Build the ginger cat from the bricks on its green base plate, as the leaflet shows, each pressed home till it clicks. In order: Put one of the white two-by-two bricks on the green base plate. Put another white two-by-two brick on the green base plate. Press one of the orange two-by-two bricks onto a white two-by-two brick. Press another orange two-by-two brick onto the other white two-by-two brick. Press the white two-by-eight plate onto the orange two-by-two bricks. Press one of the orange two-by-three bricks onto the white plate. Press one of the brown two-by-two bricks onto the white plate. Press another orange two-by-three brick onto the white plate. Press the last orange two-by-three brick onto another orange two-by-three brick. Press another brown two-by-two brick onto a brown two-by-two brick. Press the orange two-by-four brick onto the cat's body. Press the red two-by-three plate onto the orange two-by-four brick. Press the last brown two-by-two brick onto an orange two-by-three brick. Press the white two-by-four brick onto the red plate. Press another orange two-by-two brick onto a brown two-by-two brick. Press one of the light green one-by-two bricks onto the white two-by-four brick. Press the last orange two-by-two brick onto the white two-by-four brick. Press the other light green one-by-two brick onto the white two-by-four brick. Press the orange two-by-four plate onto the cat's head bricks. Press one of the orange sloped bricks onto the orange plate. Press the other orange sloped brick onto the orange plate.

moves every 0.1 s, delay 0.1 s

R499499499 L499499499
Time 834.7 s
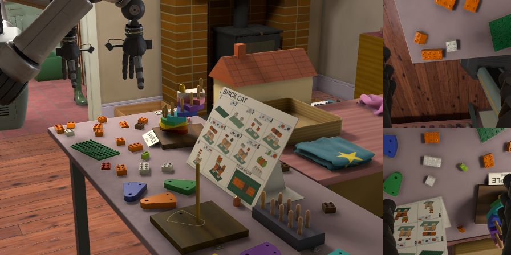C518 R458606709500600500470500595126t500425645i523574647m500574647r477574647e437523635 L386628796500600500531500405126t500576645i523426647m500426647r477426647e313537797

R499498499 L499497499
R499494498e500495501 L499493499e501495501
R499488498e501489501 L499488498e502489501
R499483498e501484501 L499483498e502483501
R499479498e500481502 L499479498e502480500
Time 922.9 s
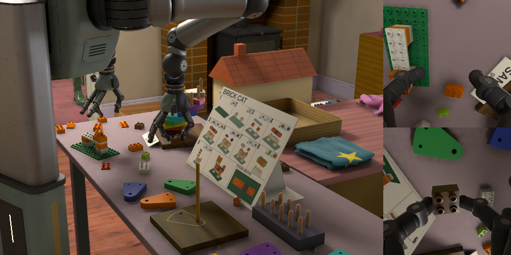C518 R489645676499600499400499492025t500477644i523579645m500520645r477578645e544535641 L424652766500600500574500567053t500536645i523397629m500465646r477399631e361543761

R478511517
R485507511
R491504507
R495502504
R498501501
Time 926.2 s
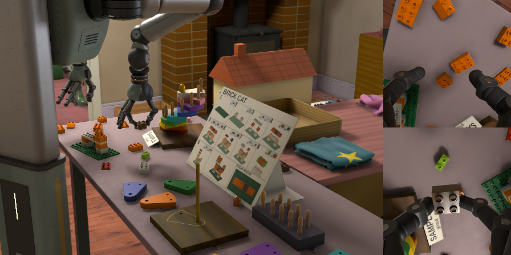C518 R459651732500600500402500478025t500477644i523579645m500520645r477578645e518541710 L392652804500600500563500577053t500536645i523397629m500465646r477399631e330543790

hold
hold
R499499500500499500500 L500500499500501500500
R496499501500498500500 L501501500500503500500
R492499501500496501500 L503502499500508500500
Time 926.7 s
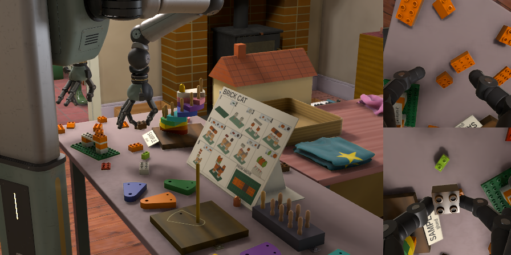C518 R458651732500600500403500477025t500477644i523579645m500520645r477578645e518541710 L392652804500600500564500577053t500536645i523397629m500465646r477399631e330543790

R488500502500494501500 L505504499499512501500
R482499505500492501500 L510508499499518501500
R476499507500491501500 L514512500499522501500
R469499509500491501500 L518518500499525501500
R463499511499490501500 L520522500500527502500
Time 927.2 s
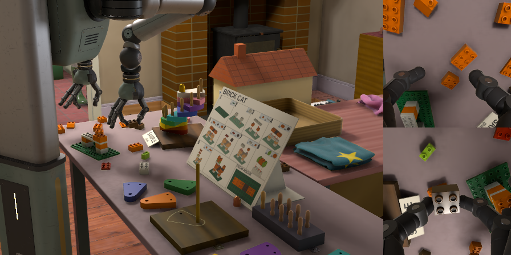C518 R448651735498600499407498464025t500477644i523579645m500520645r477578645e512542715 L397657804498600498585503553053t500536645i523397629m500465646r477399631e336544792

R459499512499490501500e465503523 L519523500500527502500
R457500513500491501500e462503522 L517523500500525501500
R456503513500491502500e462505519 L512519500500522501500
R458506512500491502500 L507515499500518501500
R463510511500490501500 L504511498501513501500
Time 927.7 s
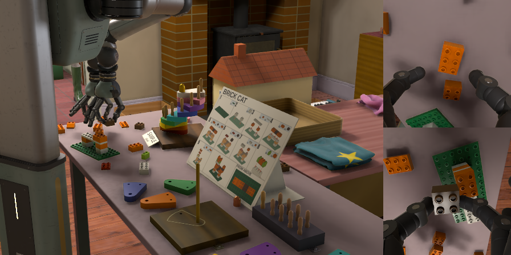C518 R425652742496600497415495448025t500477644i523579645m500520645r477578645e492544727 L406669805494600499599506509053t500536645i523397629m500465646r477399631e353550793

R469513509500490501500 L502507498501508501500
R477516506500492501500 L501502499500504500500
R485516504500493501500 L501501499
R492514502500494501500 L500501499
R497510500500496501500e496511499
